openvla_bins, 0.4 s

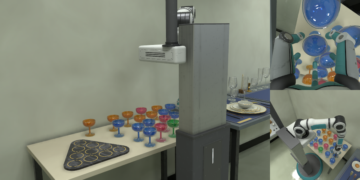R 379 133 1941, 4 98 20, -99 6 -10, 101, tips 0 -58 147, 56 -18 147, 34 47 147, -34 47 147, -55 -18 147. Base. Camera 1398, -3 -98 -20

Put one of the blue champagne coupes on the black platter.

128 137 130 128 128 128 160 128 128 128 126 128 128 128 127 128 128 127 128 129 128 128 128 128 128
